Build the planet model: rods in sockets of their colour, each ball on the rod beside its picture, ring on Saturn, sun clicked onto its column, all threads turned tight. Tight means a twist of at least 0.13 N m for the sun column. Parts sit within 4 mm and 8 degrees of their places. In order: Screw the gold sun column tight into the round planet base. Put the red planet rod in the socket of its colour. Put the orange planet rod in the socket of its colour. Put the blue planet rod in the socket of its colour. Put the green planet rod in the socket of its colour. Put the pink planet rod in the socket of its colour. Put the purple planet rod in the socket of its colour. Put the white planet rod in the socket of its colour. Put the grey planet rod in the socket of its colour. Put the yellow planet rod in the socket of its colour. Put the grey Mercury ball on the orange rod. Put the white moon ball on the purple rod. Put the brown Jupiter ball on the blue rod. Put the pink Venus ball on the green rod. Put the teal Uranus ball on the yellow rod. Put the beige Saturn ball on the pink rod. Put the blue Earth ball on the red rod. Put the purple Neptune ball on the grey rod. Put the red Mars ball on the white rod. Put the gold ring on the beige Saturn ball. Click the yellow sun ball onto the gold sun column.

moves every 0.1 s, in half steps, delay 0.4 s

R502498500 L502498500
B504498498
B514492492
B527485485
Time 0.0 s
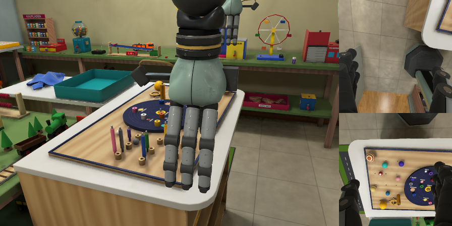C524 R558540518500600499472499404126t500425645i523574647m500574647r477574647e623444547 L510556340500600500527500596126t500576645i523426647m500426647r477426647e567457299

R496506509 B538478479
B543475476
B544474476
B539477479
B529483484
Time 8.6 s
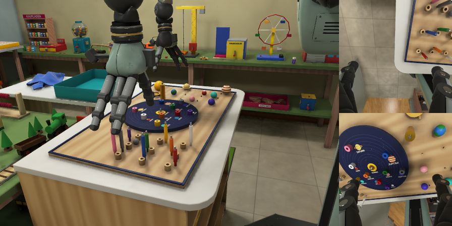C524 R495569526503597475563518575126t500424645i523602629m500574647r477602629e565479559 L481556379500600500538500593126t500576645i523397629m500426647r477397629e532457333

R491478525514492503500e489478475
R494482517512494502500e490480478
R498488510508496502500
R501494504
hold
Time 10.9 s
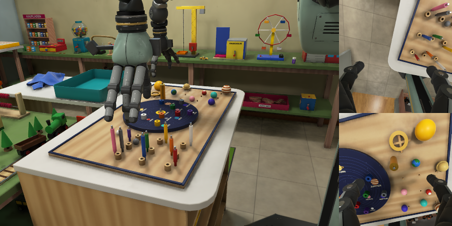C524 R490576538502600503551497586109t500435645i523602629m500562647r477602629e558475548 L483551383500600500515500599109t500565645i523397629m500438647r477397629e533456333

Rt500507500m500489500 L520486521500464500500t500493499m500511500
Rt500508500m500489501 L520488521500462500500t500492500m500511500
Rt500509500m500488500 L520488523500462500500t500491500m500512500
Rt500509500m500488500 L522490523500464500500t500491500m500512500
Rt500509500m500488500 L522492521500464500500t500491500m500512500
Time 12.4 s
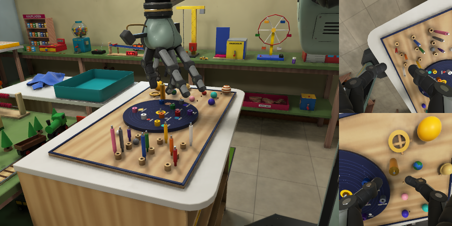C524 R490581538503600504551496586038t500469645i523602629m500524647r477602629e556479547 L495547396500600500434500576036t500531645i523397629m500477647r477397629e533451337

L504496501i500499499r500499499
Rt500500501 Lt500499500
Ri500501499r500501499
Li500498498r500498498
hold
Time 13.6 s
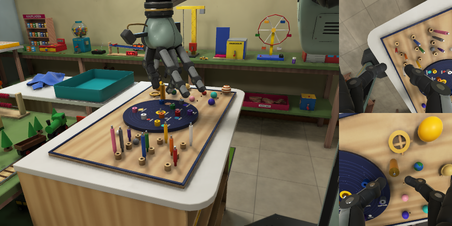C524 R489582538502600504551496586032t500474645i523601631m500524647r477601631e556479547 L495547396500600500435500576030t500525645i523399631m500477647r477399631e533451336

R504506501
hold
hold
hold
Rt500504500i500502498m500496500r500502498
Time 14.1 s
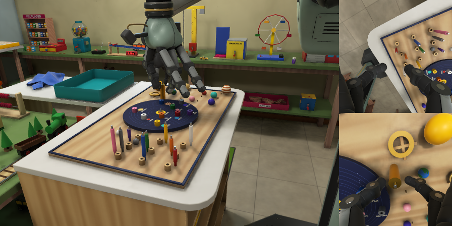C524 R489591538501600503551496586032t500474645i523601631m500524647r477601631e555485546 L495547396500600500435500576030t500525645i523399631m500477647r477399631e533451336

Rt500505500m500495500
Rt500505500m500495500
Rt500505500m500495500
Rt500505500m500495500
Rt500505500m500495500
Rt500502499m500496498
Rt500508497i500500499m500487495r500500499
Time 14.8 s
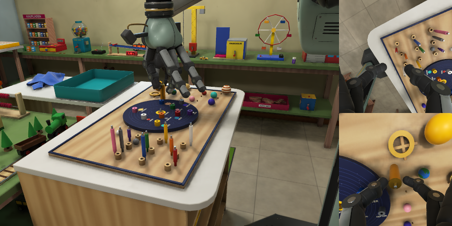C524 R489591538501600503551496586024t500478645i523600631m500520647r477600631e555485546 L495547396500600500435500576030t500525645i523399631m500477647r477399631e533451336

Rt500513494i500497503m500478490r500497503
Rt500516493i500494505m500476489r500494505
R503484497500498500500i500494505r500494505
R502460488500496500500i500494505r500494505
R503444466500490500500i500495504r500495504
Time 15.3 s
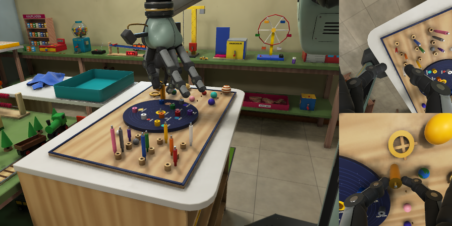C524 R489591538501600503551496586019t500481645i523600632m500517647r477600632e555485546 L495547396500600500435500576030t500525645i523399631m500477647r477399631e533451336

R502442433500484500500
R501448410500480500500
R500454402500478500500
R501458398500476500500
R503462398500476500500i500499501r500499501
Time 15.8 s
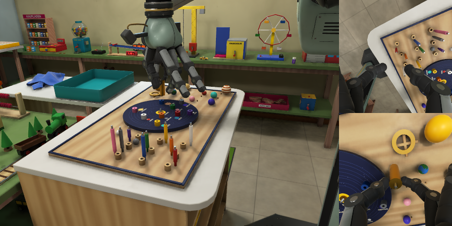C524 R489584535501600503548497588016t500482644i523591639m500516646r477591639e555481546 L495547396500600500435500576030t500525645i523399631m500477647r477399631e533451336

R503468400498476500500
R502474406498478500500
R502486425500482500500
R501502447500488500500
R502512470500494500500
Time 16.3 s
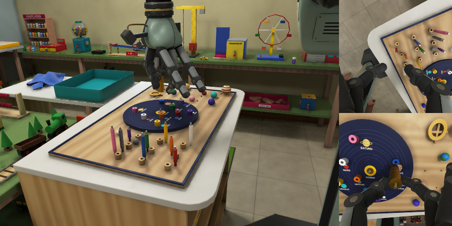C524 R488572508500600504529496596016t500482644i523590640m500516646r477590640e551473535 L495547396500600500435500576030t500525645i523399631m500477647r477399631e533451336

R502512490
R502508500
hold
R504500501
hold
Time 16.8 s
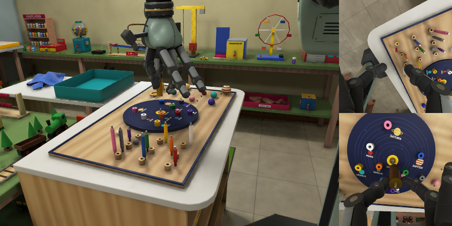C524 R488571490500600504515496599016t500482644i523588641m500516646r477588641e548472524 L495547396500600500435500576030t500525645i523399631m500477647r477399631e533451337

hold
hold
hold
hold
hold
R503496503
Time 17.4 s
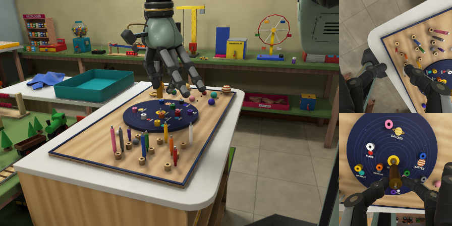C524 R488572489500600504515496599016t500482644i523587641m500516646r477587641e548473524 L496547396500600500435500576030t500525645i523399631m500477647r477399631e533451337

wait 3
R502534498
R502566498502498500500
R504558499
R504526501
R504510501
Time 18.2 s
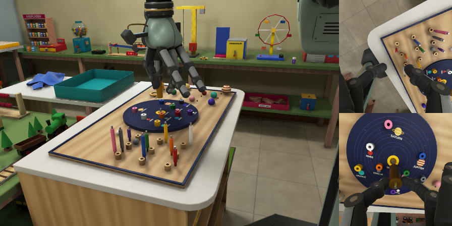C524 R488572490500600504515496599016t500482644i523587641m500516646r477587641e548472524 L495547396500600500435500576030t500525645i523399631m500477647r477399631e533451337

R504506501
R504504501
R504504501
hold
R502500502
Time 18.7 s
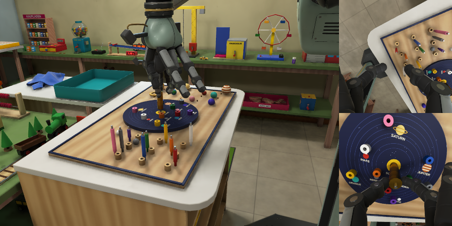C524 R488583489500600505514495599016t500482644i523587641m500516646r477587641e546479522 L495547396500600500435500576030t500525645i523399631m500477647r477399631e533451337

hold
R504498501
hold
hold
R503500503t500516494m500474488
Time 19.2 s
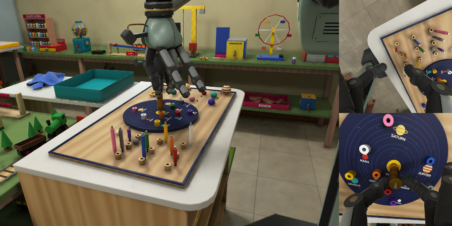C524 R488585489500600505514495599016t500482644i523587641m500516646r477587641e546480522 L495547396500600500435500576030t500525645i523399631m500477647r477399631e533451337

R503504503500504500500t500517493m500473487
R503506503500524500500
R502504502500550500500
R502502502500580500500
R502502502500602500500
R502500502500612500500e497520497
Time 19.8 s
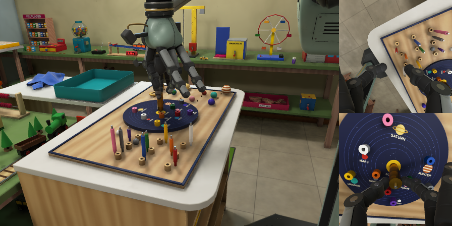C524 R488585489500600505515495599016t500482644i523587641m500516646r477587641e546481522 L495547396500600500435500576030t500525645i523399631m500477647r477399631e533451337

R502500502500616500500e498508498 L502498502
R502502502500614500500e498506500
R503500503500614500500e500506502 Le496502501
R502502502500614500500
R502500500500614500500e501510513
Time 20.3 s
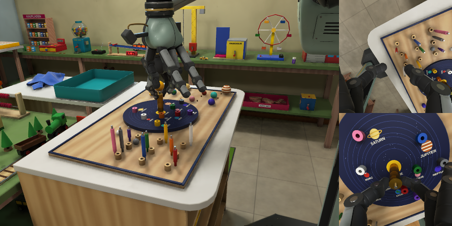C524 R488586489504600503572495569016t500482644i523587641m500516646r477587641e545486522 L496547396500600500435500576030t500525645i523399631m500477647r477399631e533450337

R502500500500612500500
R502500500500612500500
R502500500500612500500e506524518
R502500500500610500500e505512515
R502500500500608502500
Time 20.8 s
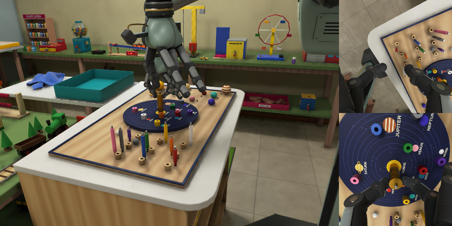C524 R488586490505600497595494469016t500482644i523587641m500516646r477587641e546488525 L496547396500600500435500576030t500525645i523399631m500477647r477399631e533451337

R502500500500608502500e504510517
R500500500500610500500
R500500500500608500500e501504504
R500500500498608502500e503500507 Le497500503
R500500502500608502500e500500502
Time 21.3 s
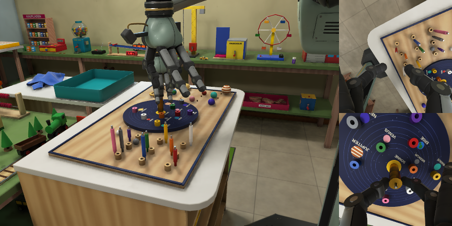C524 R488586490502600494521493402016t500482644i523587641m500516646r477587641e548493531 L495546396500600500435500576030t500525645i523399631m500477647r477399631e533451337

R500500502500608500500e497494493
R502500502500610500500e496492491
R502500502500606502500e496480489 Le495498503
R502500502500602502500e495486487 Le493496503
R502500502500594502500
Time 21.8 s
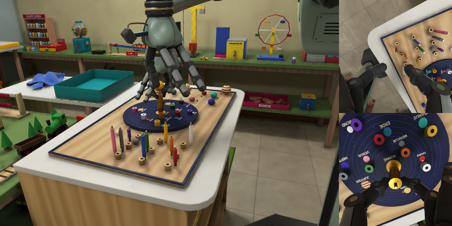C524 R488586490495600495421493439016t500482644i523587641m500516646r477587641e549493534 L495546396500600500435500576030t500525645i523399631m500477647r477399631e533451336

R502500502500584500500
R502500502500562500500
R502500502500528500500
hold
hold
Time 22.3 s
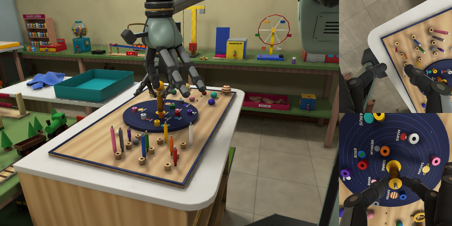C524 R488586490494600500405494531016t500482644i523587641m500515646r477587641e548491532 L496547396500600500435500576030t500525645i523399631m500477647r477399631e533451336

R502498500500500500500
hold
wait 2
R502500502t500511496m500484493
R502500502500498502500t500502499i500501500m500497499r500501500
Rt500499500m500501500
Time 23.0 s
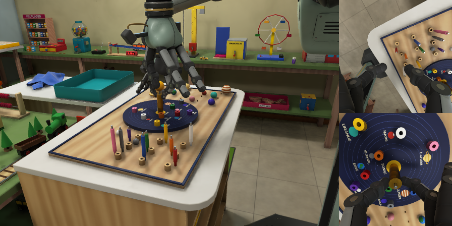C524 R488586490495600502417495556016t500482644i523587641m500516646r477587641e547494531 L495547396500600500435500576030t500525645i523399631m500477647r477399631e533451336

R502500502500496500500
R502500502500476500500t500499500m500501500
R502500500502450500500i500499501r500499501
R504500501502420500500t500497500i500500501m500504500r500500501
R503500503500398500500t500497500i500499501r500499501e501476504
R503498503500390500500t500496500
R504498501500386500500t500498500i500505497m500502500r500505497
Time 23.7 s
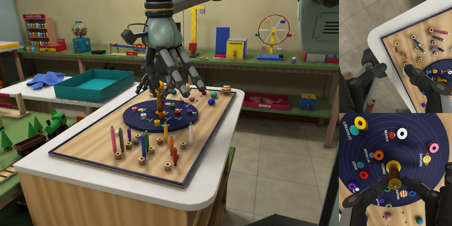C524 R488586490494600501413495549020t500479645i523588641m500517646r477588641e548493532 L495547396500600500435500576030t500525645i523399631m500477647r477399631e533451336

R502498498498386500500i500510493m500502500r500510493e498472489
R502498500500384500500i500508494r500508494
R504498501500384500500i500511491r500511491
R504498501500388500500
R502498500500386500500i500508493r500508493e493470466
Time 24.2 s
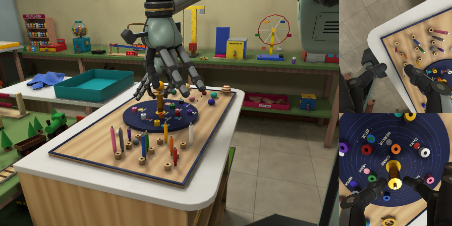C524 R488586490494600497404493471027t500476645i523587641m500521646r477587641e548488533 L495547396500600500435500576030t500525645i523399631m500477647r477399631e533451336

R504498501500386500500
R504498501500386500500i500506495r500506495
R503498503500388500500
R502498502500390500500i500503497r500503497e495490468
R504498501500390500500i500503497r500503497e494506478
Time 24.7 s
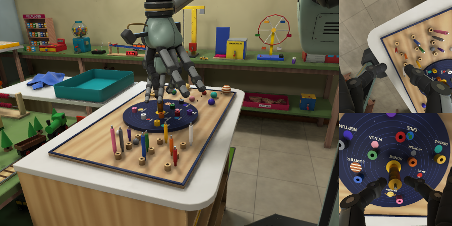C524 R488586489500600493491493401029t500475645i523596635m500522646r477596635e547479527 L495547396500600500435500576030t500525645i523399631m500477647r477399631e533451336

R504500501500390500500e494520489
R502500500500388500500e493528492
R504498499500386500500e493526492
R504498501500386500500e496514491
R504498501500384500500e498506491
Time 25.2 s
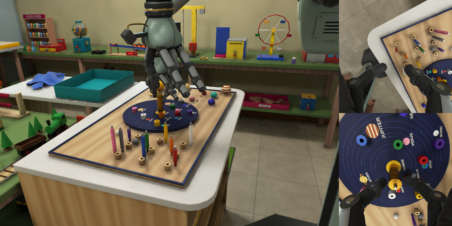C524 R488586489505600496583494444029t500475645i523601631m500522646r477601631e546475520 L495547396500600500435500576030t500525645i523399631m500477647r477399631e533451336

R504498501500386500500e498502491
R504498501500384500500e499500496
R504498501500386500500e500500500
R502498500500388500500e503498507
R502498500500388500500e503492505
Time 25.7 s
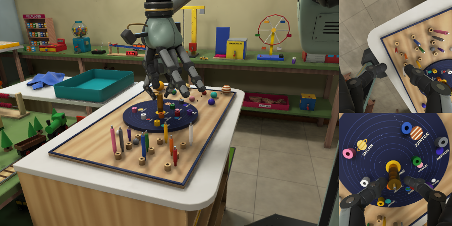C524 R488587489505600502589495545029t500475645i523603629m500522646r477603629e545479519 L495547396500600500435500576030t500525645i523399631m500477647r477399631e533451336

R503498503500398500500
R504498501498414500500
R502498500498422500500
R502498502500428500500
R503498503500454500500
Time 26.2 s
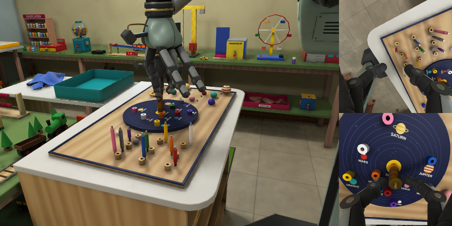C524 R488586489500600505504495600029t500475645i523603629m500522646r477603629e546477520 L495547396500600500435500576030t500525645i523399631m500477647r477399631e533451336

R504498501500482500500
hold
hold
Rt500501500m500499500
R502498500t500504500m500495500
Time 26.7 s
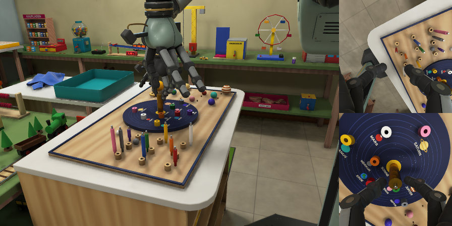C524 R488586489496600504442495581029t500475645i523603629m500522646r477603629e547471519 L495547396500600500435500576030t500525645i523399631m500477647r477399631e533451336

R500498502
R500500502500506502500t500504500m500495500
R502500500500526502500t500504500m500495500
R502498500500550500500t500499500m500495500
R502498502500580500500t500502499m500496498
R502498500500604500500t500509497i500496504m500487494r500496504
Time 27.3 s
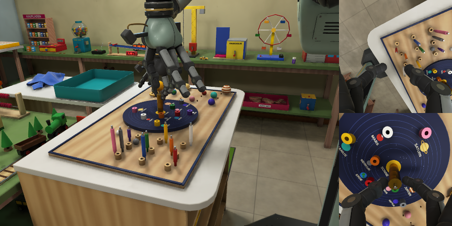C524 R488586489496600504439495579023t500478645i523603629m500519646r477603629e547471519 L495547396500600500435500576030t500525645i523399631m500477647r477399631e533451336

R504498501500614500500t500517494i500494505m500478490r500494505
R504498501500616500500t500518493i500494505m500475488r500494505
R504498501500616502500i500494505m500475488r500494505
R502498498500616502500t500517493i500494505m500475488r500494505
R502498498500618500500i500493505r500493505
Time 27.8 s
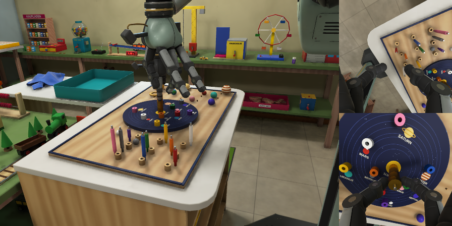C524 R488587490500600505504495600018t500480644i523602630m500515646r477602630e546477520 L495547396500600500435500576030t500525645i523399631m500477647r477399631e533451336

R502498498500618500500i500493505r500493505e498522502
R502498498500616500500e497510503
R502498498500616500500i500495503r500495503e498510508
R502498498500616500500
R502496498500616500500
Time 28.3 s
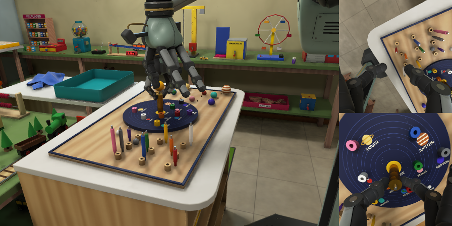C524 R488587490505600502591495542016t500481644i523592638m500515646r477592638e545487522 L495547397500600500435500576030t500525645i523399631m500477647r477399631e533451336

R502498498500614502500i500497502r500497502e502522521
R502498500500614502500e508512520
R500496500500612502500
R500498500500610500500e504512511
R502498500498614500500i500501499r500501499
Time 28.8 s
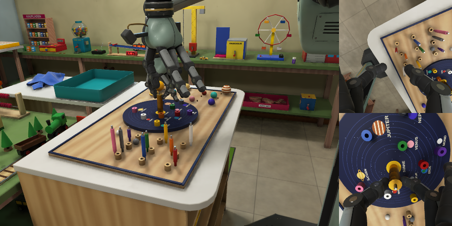C524 R488587490505600496579494439016t500481644i523586642m500515646r477586642e546491526 L495547396500600500435500576030t500525645i523399631m500477647r477399631e533451336

R502496500500614500500e506514511
R502498502500614500500e505502507
R502498502500612500500i500498501r500498501e500500502
R503498503500612502500e499500504
R503498503500612502500e496494499
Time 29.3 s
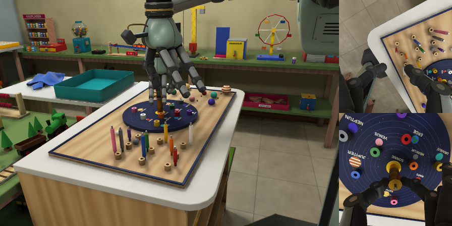C524 R488587489500600493496493400016t500481644i523584643m500515646r477584643e548495532 L495547396500600500435500576030t500525645i523399631m500477647r477399631e533452336

R503498503500612500500e494488491
R503498503500610500500e495486487
R503498503500604500500e491480484
R503498503500592500500e491486484
R505498503500566500500
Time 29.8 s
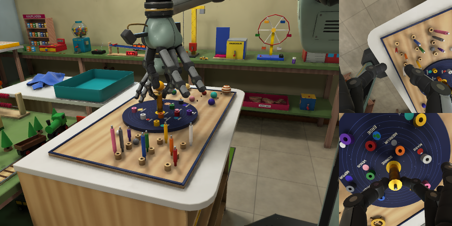C524 R488587489494600497407494464016t500481644i523583643m500515646r477583643e549495534 L495547396500600500435500576030t500525645i523399631m500477647r477399631e532451336

R505498503500530500500
hold
R503498503500500500500
hold
hold
